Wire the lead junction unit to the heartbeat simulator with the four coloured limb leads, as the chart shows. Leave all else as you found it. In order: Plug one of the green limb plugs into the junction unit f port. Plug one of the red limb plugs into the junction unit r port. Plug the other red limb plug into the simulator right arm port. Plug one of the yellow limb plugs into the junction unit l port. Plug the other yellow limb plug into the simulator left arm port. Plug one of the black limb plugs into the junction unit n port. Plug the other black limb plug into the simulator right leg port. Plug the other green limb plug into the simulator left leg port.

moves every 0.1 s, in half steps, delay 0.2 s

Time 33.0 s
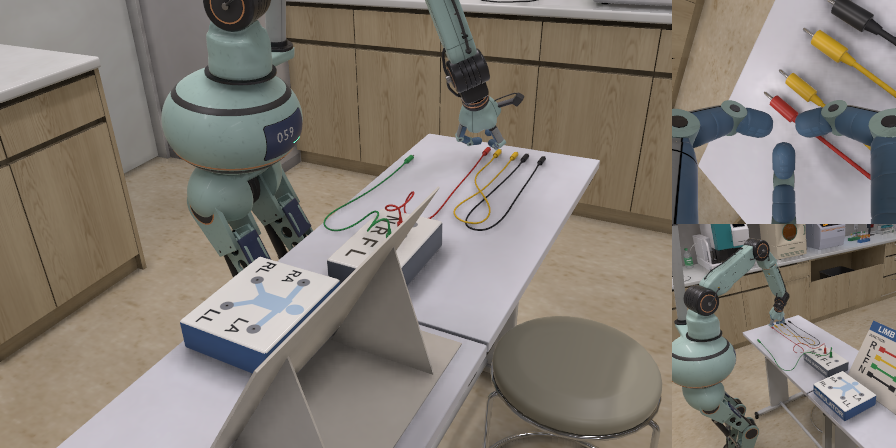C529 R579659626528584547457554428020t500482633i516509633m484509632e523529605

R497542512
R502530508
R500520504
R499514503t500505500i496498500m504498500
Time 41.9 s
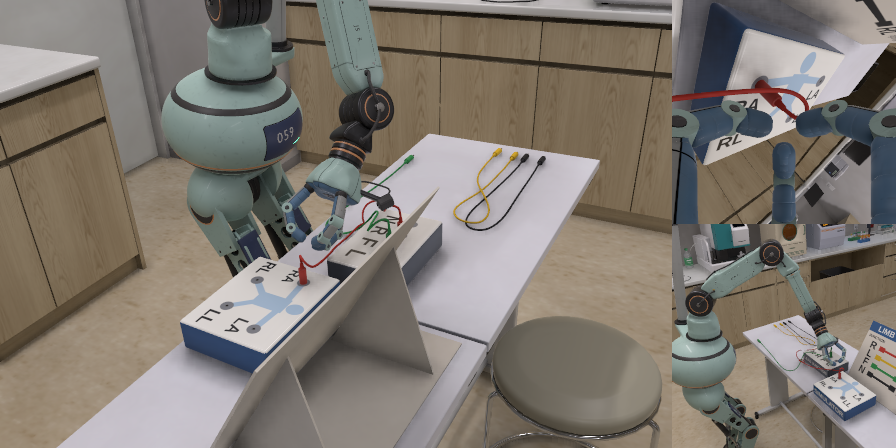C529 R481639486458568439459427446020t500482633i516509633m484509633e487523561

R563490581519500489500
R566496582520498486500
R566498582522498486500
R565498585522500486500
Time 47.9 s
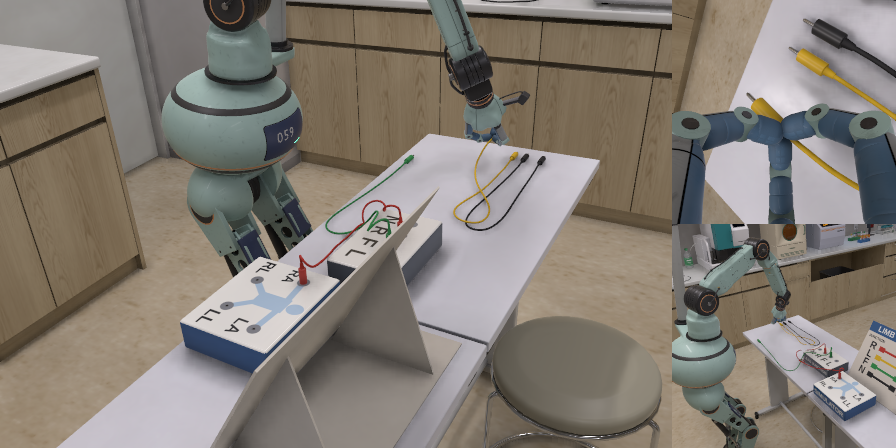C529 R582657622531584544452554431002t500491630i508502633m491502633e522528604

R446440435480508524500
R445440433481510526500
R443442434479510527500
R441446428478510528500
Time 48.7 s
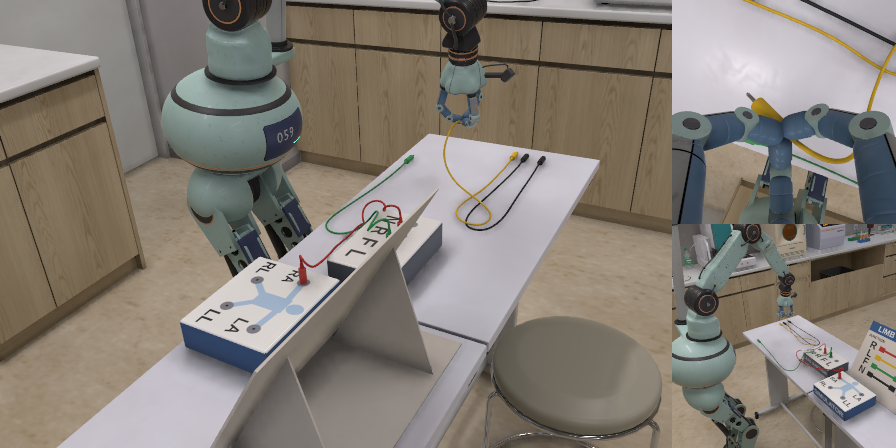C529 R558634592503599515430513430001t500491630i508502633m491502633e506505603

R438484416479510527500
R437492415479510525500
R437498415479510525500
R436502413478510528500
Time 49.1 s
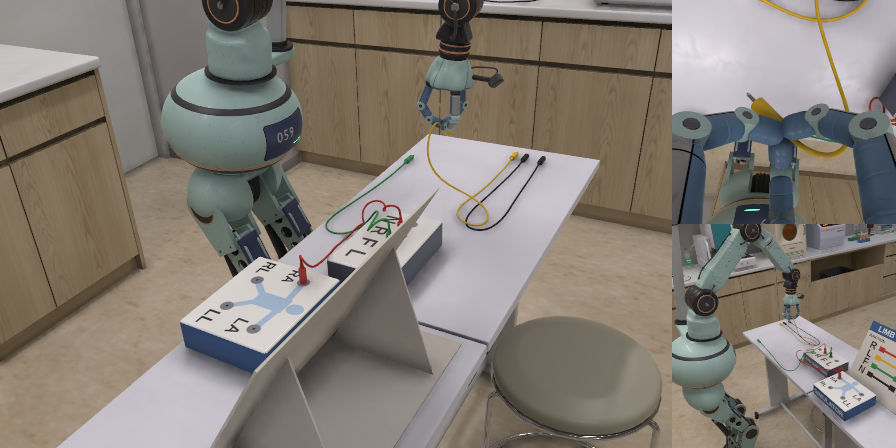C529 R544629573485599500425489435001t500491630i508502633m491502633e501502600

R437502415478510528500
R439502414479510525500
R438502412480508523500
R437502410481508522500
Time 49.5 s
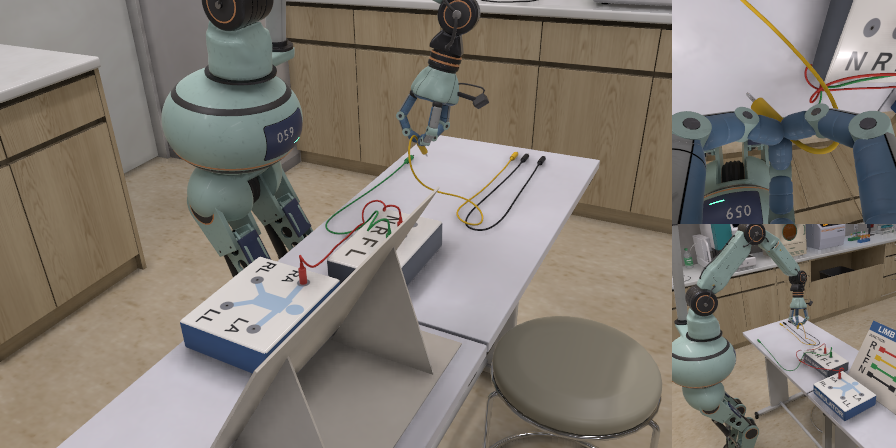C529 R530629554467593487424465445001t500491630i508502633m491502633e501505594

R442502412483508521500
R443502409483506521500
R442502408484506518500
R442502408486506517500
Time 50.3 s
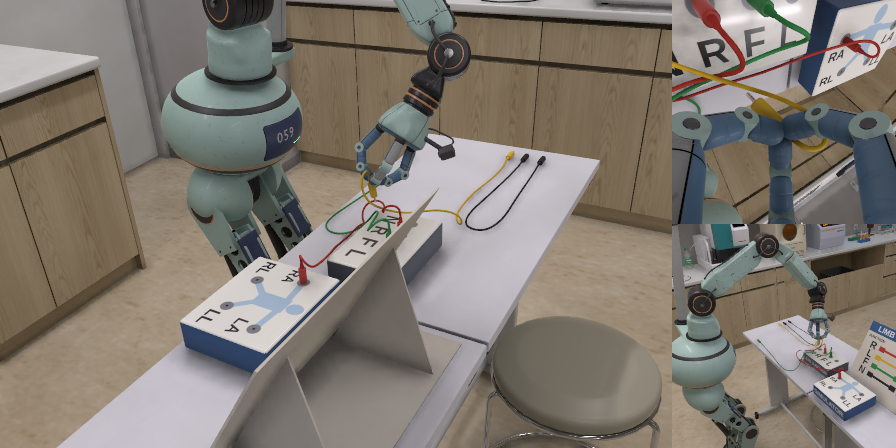C529 R505629514440575472433434465001t500491630i508502633m491502633e500518576

R527542419486506517500
R528558450490504511500
R519560478
R508538494
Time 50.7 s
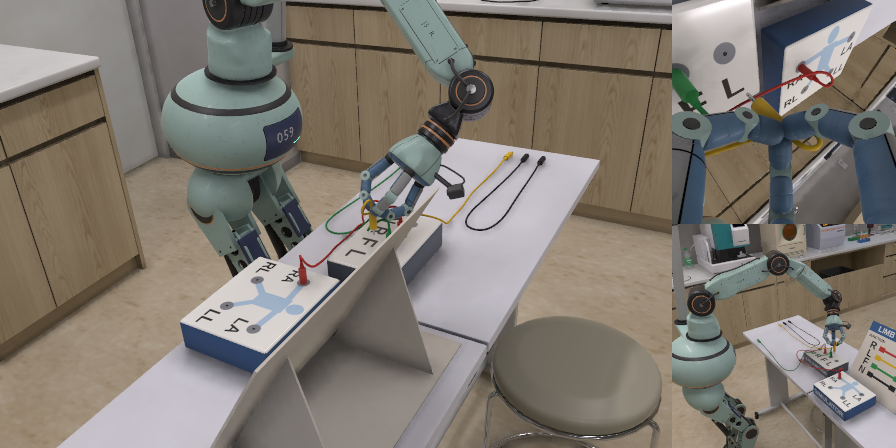C529 R507635495430564469440424476001t500491630i508502633m491502633e503538566

R502516499
hold
R501502502500498500500
hold
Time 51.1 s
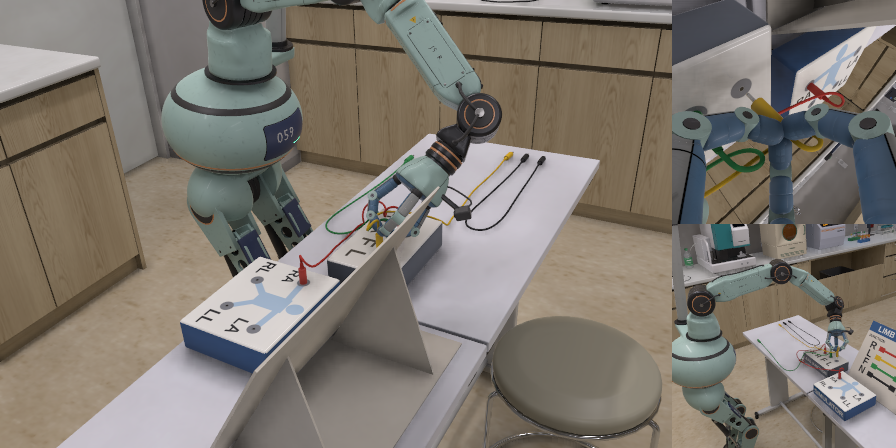C529 R508641493430564468441423477001t500491630i508502633m491502633e506548564

hold
hold
R497502499
R497506499497500499500
R496510500
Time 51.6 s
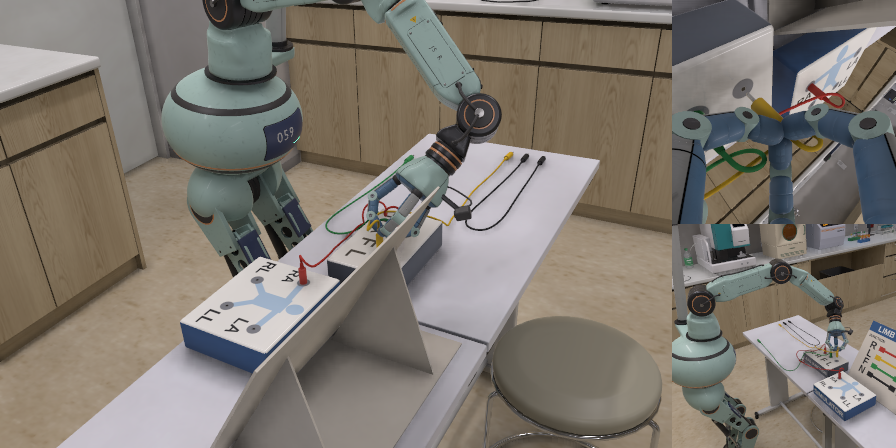C529 R508642494430564467441423476001t500491630i508502633m491502633e506548564

R495508502
R494508501
R496508500
R498508501
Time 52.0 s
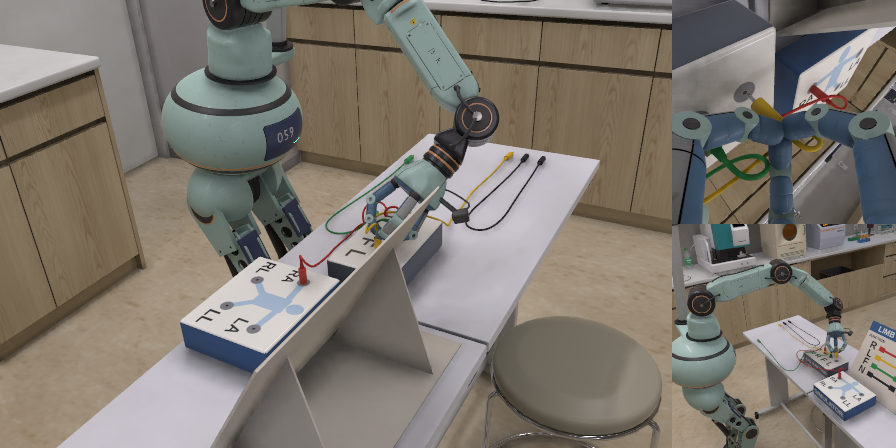C529 R507643494430563467441423477001t500491630i508502633m491502633e506548564

R500506500
hold
R500502500
hold
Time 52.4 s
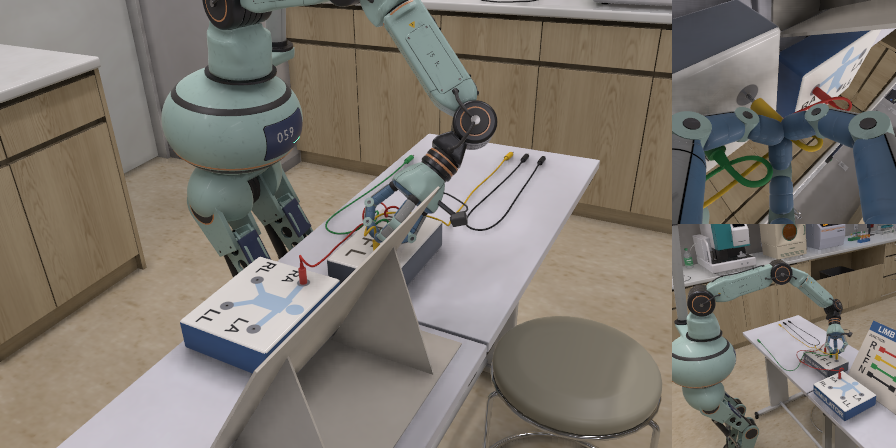C529 R507644494430563467441423477001t500491630i508502633m491502633e506549564

hold
R500506500
R502512499
R503518501t500503499m512496492
R501520502
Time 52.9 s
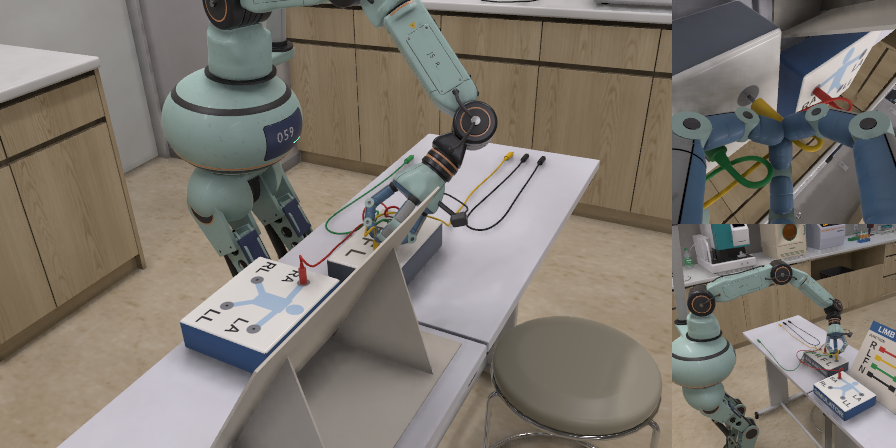C529 R507645494430563467441423477001t500491630i508502633m491502633e506550564

R500520500
R500520500
R500518500
Ri487494491
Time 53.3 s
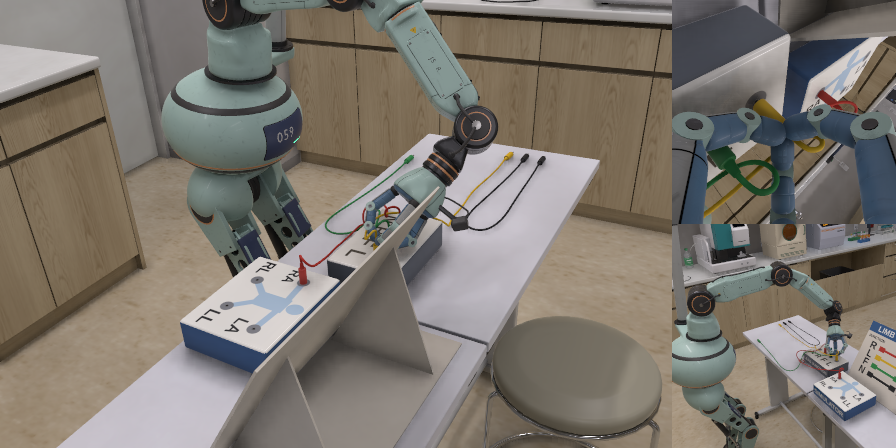C529 R507647494430563467441423477001t500493630i508504634m491504633e506552564

hold
hold
R497502499t500501499i489494492m511495493
R497494499t500496501i496498496m504499496
R500488500t500491502i504504498m496504498
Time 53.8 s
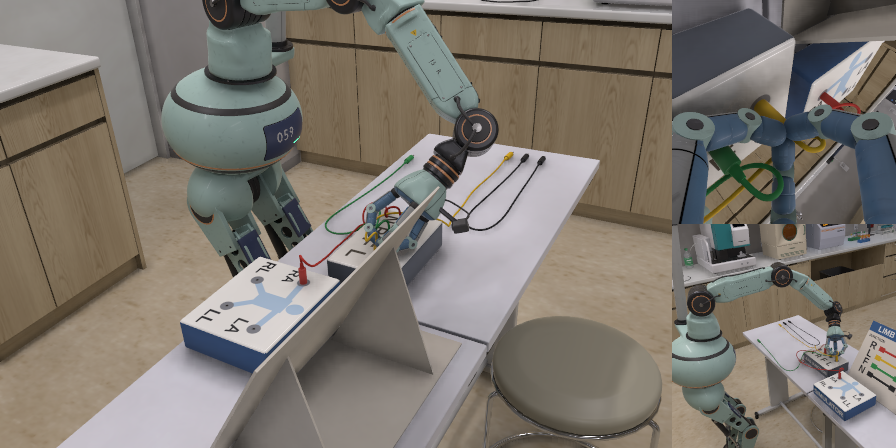C529 R507648494430563466441423477001t500493630i508504634m491504633e506552564

R505484502t500490502i507506499m493506499
R513476505t500493502i508508500m492507500
R525470511502500499500i506504501m495503501
R541460523505498496500i502501501m497502501
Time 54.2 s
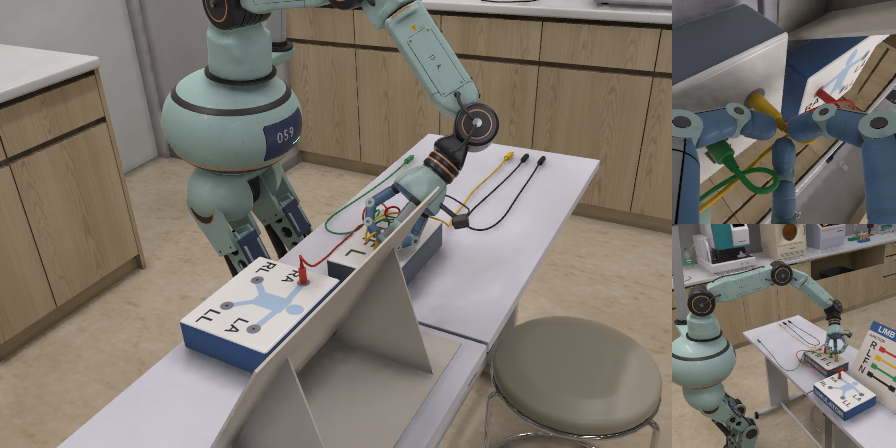C529 R508645494430563467441423477014t500484632i512507632m488507632e506550564

R555454539507496492500
R560462558512494488500
R558478574517492484500m500499500
R557486586519490480500m501499500
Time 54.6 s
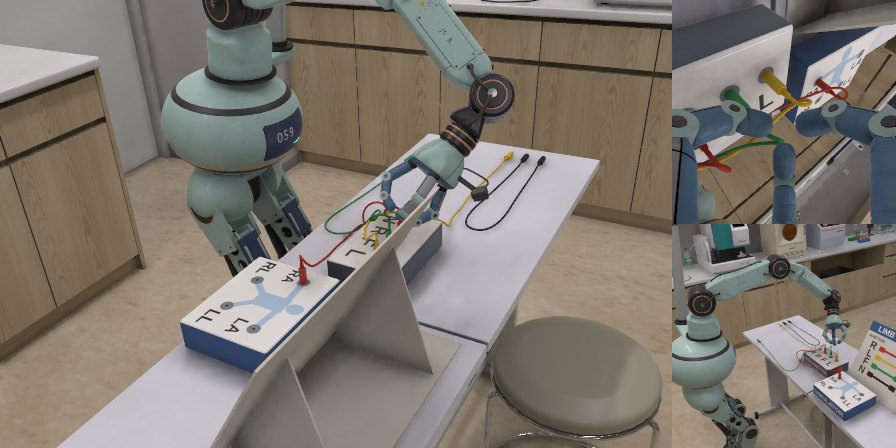C529 R518636501434568468438427472021t500482633i516509633m484510633e508544568

R554492590520490477500
R552496590520490477500
R552498589520492477500
R554498590522490477500
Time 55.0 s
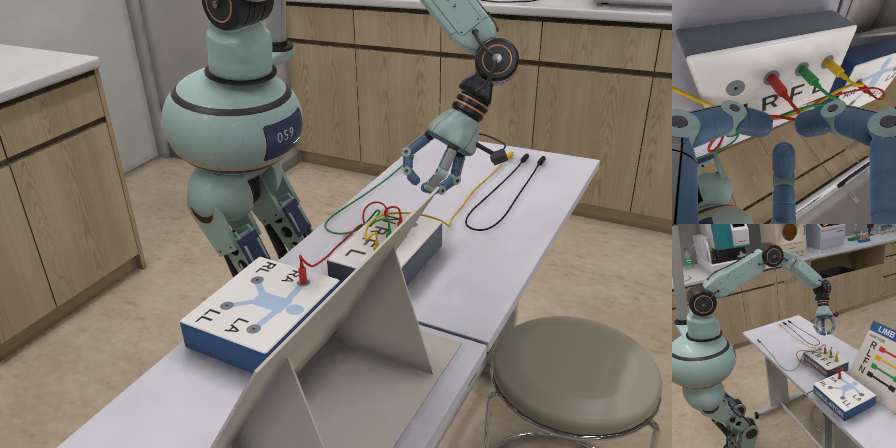C529 R530634520447581473431441458020t500482633i516509633m484509633e510531577

R555500587522490477500
R555504587522490477500
R555506587522490477500
R557508586524490476500
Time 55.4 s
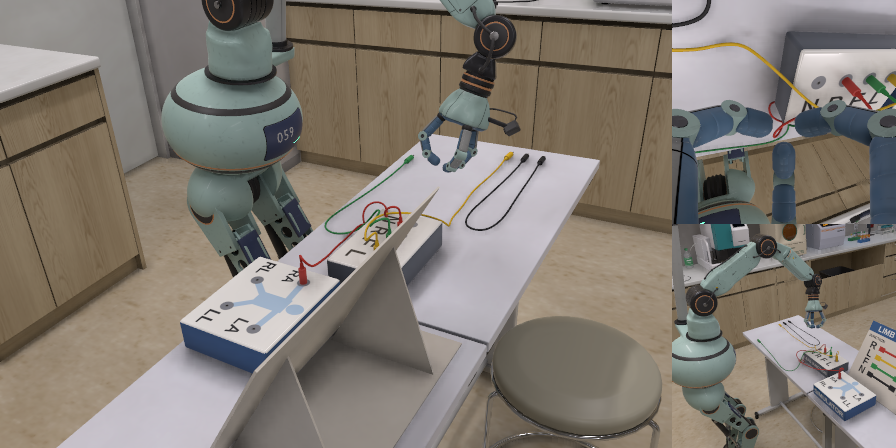C529 R543634540464592483427461444020t500482633i516509633m484509633e510521585

R557510586523490474500
R558512583523488474500
R558514583524488476500
R558518583523488474500
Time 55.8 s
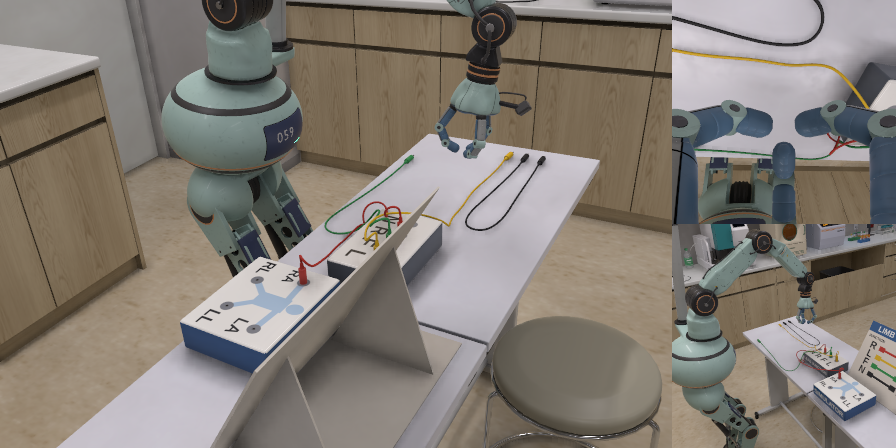C529 R555636559481598496427484434020t500482633i516509633m484509633e510517591

R558520583525488473500
R559520581525488473500
R560520578523490474500
R558522579523490474500
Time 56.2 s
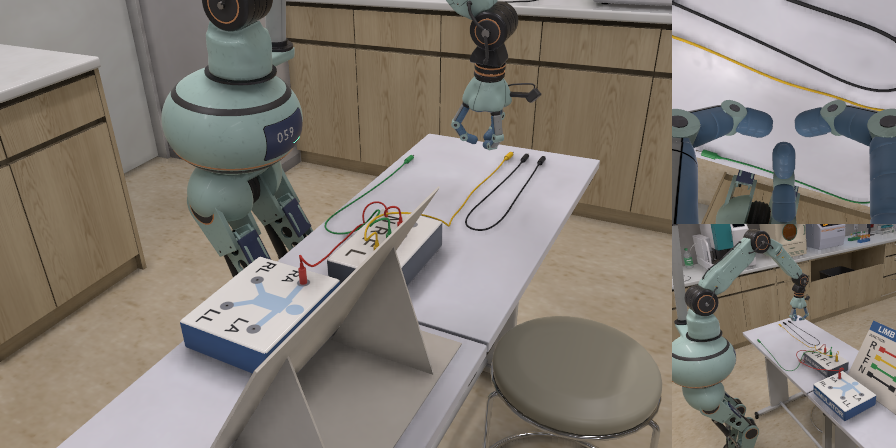C529 R569640578499599513433509426020t500482633i516509633m484509633e512517595

R559522581523488474500
R559522581523488474500
R559524581525488473500
R555538576522490477500
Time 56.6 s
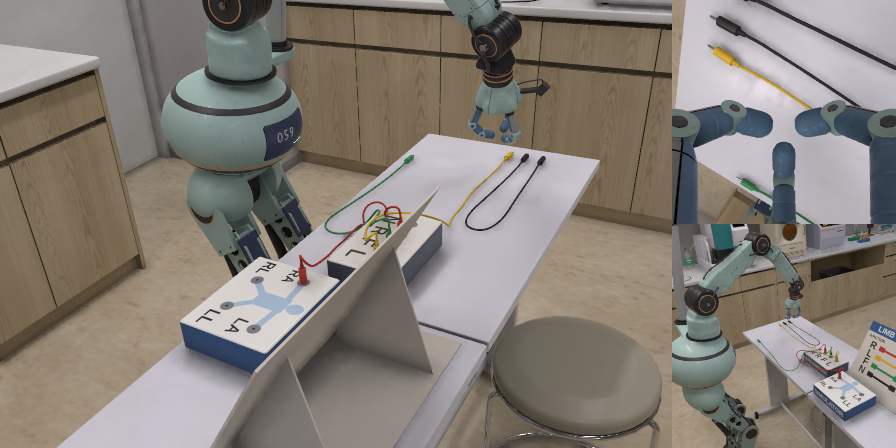C529 R582644597515594530444533424020t500482633i516509633m484509633e516521598

R550552570519490478500
R531560549513494485500
R516558530507498492500
R507538515
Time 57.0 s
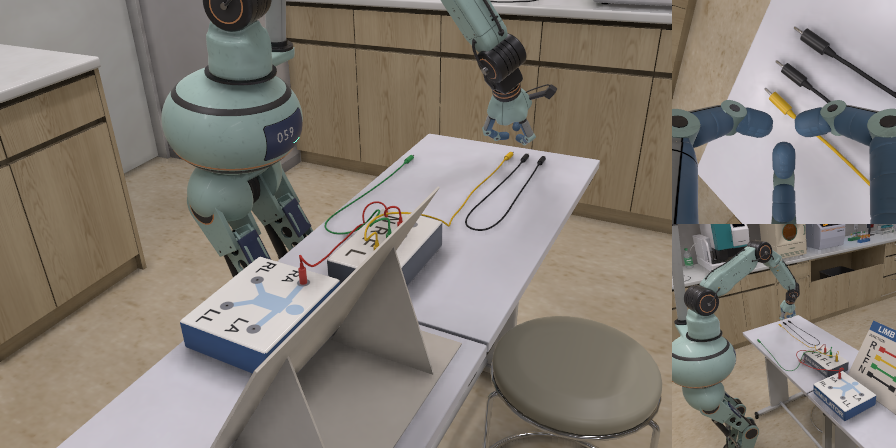C529 R593653613526585545456552427020t500482633i516509633m484509633e523531601

hold
hold
hold
R484520509500510500500
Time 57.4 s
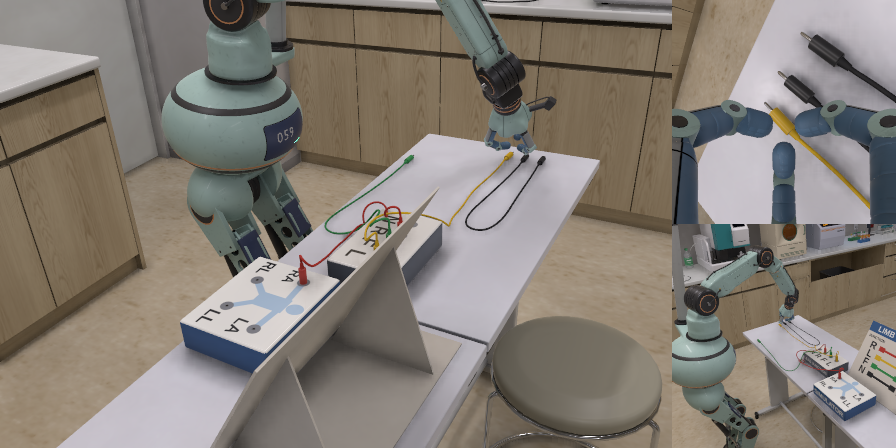C529 R594659616527584547458554428020t500482633i516509633m484509633e526538601

R470538516500518500500
R477538513499512498500
R493530508499504498500
R500522504
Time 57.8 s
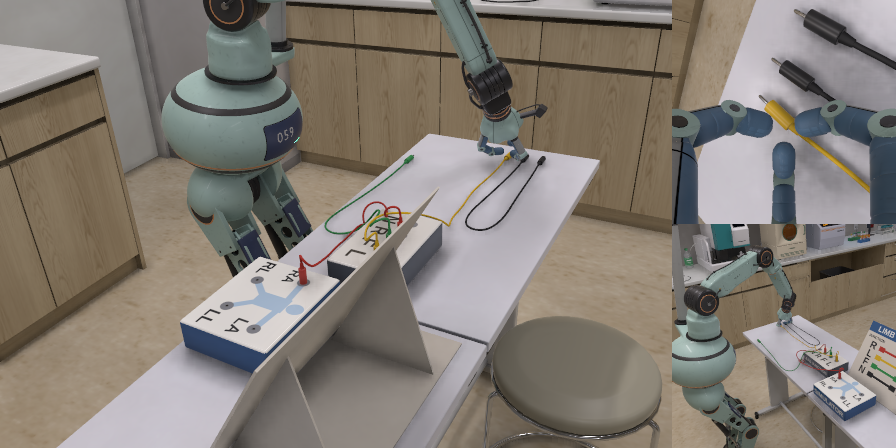C529 R591664618531584545452555431020t500482633i516509633m484509633e526538602

R502514504t500505500i495497500m504498500
R501510502
R500506500t500505500i495497499m504498500
R500508500t500499500i495497499m504498500
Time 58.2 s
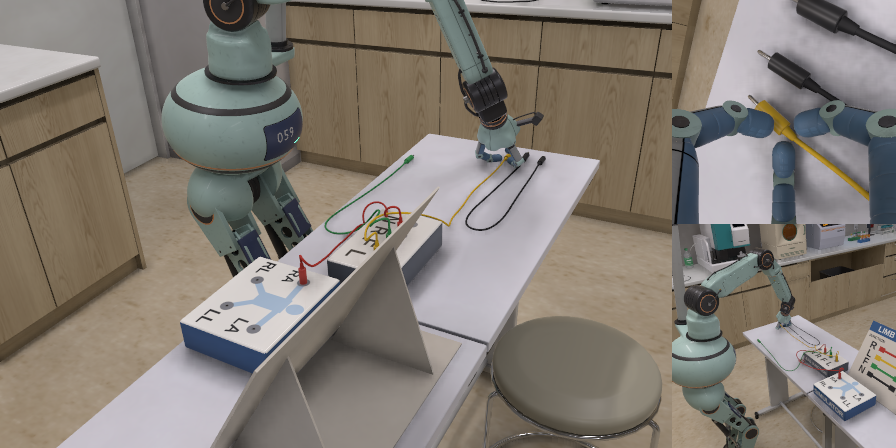C529 R590668619532584544452555432015t500484633i514508633m486508632e527541602

Rt500499500i495498500m504498500
Ri496498500m504498500
Ri500501499m505498500
R501502502t500501500i497499498m502500499
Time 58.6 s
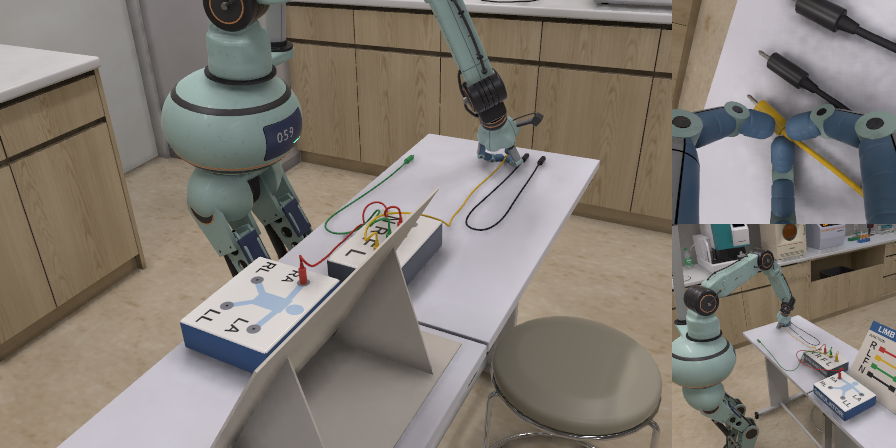C529 R590669619532584544452555432009t500484632i509505633m490505632e527542602

R501496502t500504498i494497496m505498496
R501488502
R499480498i493497496
R496470495t500503499m506498496
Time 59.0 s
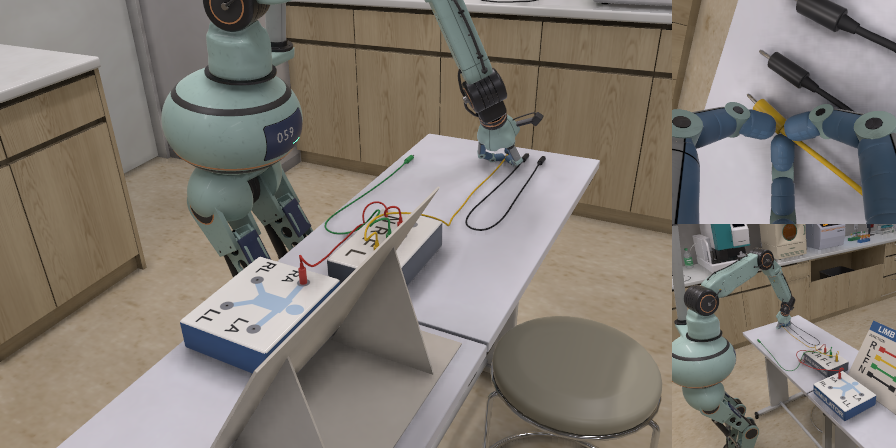C529 R590668619532584544452555432007t500485632i509504633m491504633e527541602

R495462494i492497495m507498495
R492460488
R491464484t500502499m508498495
R493480490i492497495
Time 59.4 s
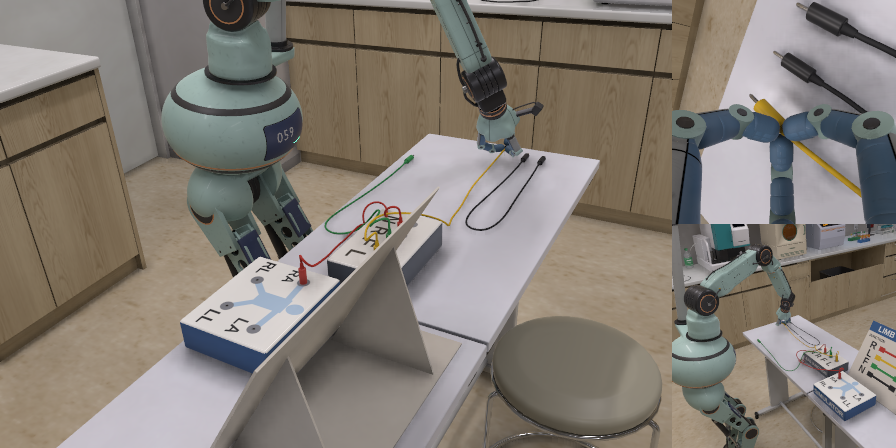C529 R589661618532584544452555431005t500487630i508503633m491503633e525536602

hold
R500500500t500502500
hold
Ri492497495m508498495
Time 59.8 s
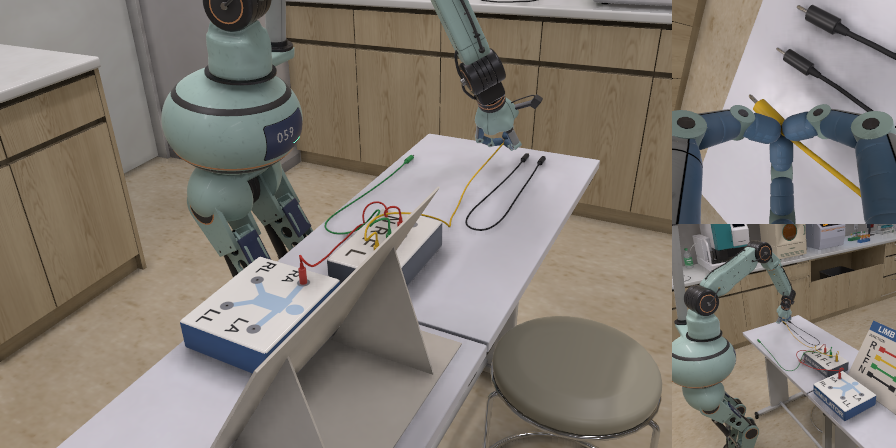C529 R588657616532584544452555431004t500488630i508503633m491503633e523532601

R497496497499500503500
R479478483492498506500i491497495
R458456466484498507500m509498495
R442442454478496510500t500501500i491497494
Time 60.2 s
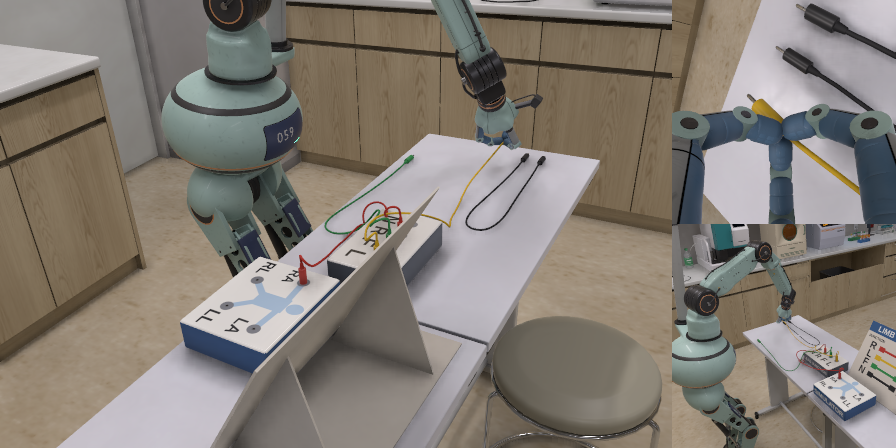C529 R587656615531585543451553431002t500490630i508502633m491502633e523531601

R435434449475494512500t500502499i490497493m510497493
R434434447474494514500t500503499i489496492m511497493
R434436447474496514500i488496492m512496492
R433438445474496514500
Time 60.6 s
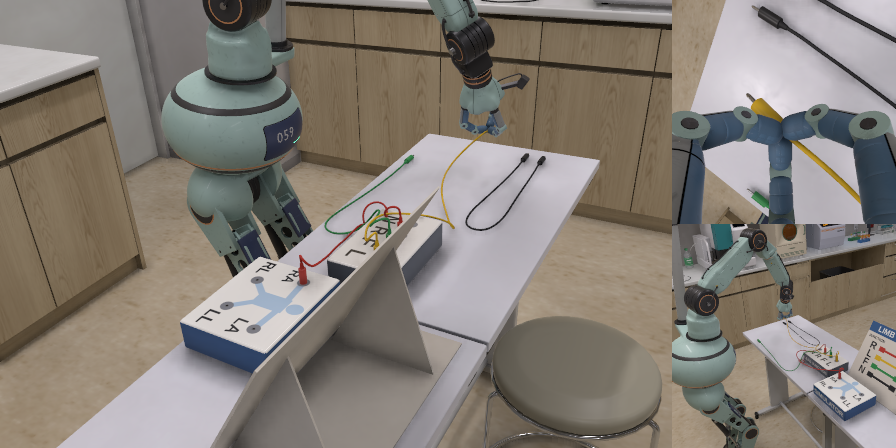C529 R573642603522594527451535420002t500490630i508502633m491502633e511512602

R432442443474496514500t500503499
R430450438474496514500
R425458433475496513500
R426470430477496513500
